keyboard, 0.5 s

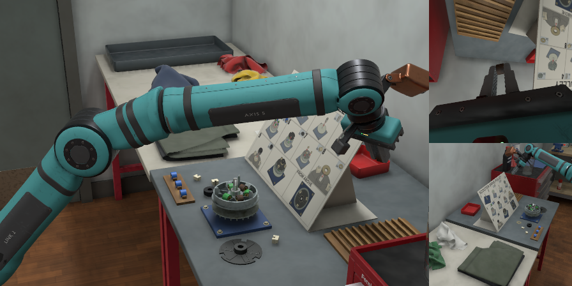R 348 550 1130, 37 82 42, -75 0 66, 15. Base. Camera 786, 0 42 91, 100 1 0

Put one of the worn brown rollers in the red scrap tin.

> x14 B 39 155 -8.2
